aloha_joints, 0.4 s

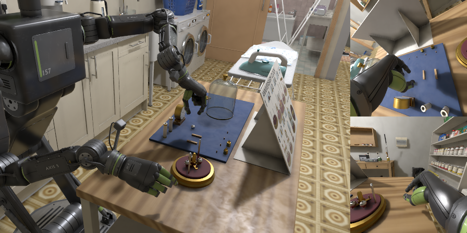R joints 13 13 -15 105 4 -38 51, 589 -128 77, 58 50 -64, 82 -35 46, 0, tips 15 37 124, 16 57 126, 6 44 75, -10 40 66, -21 39 59. L joints 100 48 -110 112 53 -78 97, 514 234 110, 0 1 -100, -90 -43 0, 13, tips 15 -27 124, 15 -66 125, 6 -43 74, -10 -40 65, -21 -39 60. Torso joints 438. Base. Camera 814 -677 596, -34 81 -47, 91 41 6
[1.740, 0.837, -1.921, 1.957, 0.925, -1.369, 1.697, 0.13, 0.015, -0.027, 0.124, 0.015, -0.066, 0.125, 0.006, -0.043, 0.074, -0.010, -0.040, 0.065, -0.021, -0.039, 0.060, 0.219, 0.227, -0.259, 1.835, 0.077, -0.663, 0.893, 0.00, 0.015, 0.037, 0.124, 0.016, 0.057, 0.126, 0.006, 0.044, 0.075, -0.010, 0.040, 0.066, -0.021, 0.039, 0.059, 0.438, 0.000, 0.000, 0.000]

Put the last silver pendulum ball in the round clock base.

[1.621, 0.908, -1.972, 1.945, 0.794, -1.317, 1.807, 0.13, 0.015, -0.027, 0.124, 0.015, -0.066, 0.125, 0.006, -0.044, 0.074, -0.010, -0.040, 0.065, -0.021, -0.039, 0.060, 0.220, 0.227, -0.258, 1.834, 0.076, -0.663, 0.893, 0.00, 0.015, 0.037, 0.124, 0.016, 0.057, 0.126, 0.006, 0.044, 0.075, -0.010, 0.041, 0.066, -0.021, 0.039, 0.059, 0.438, 0.000, 0.000, 0.000]
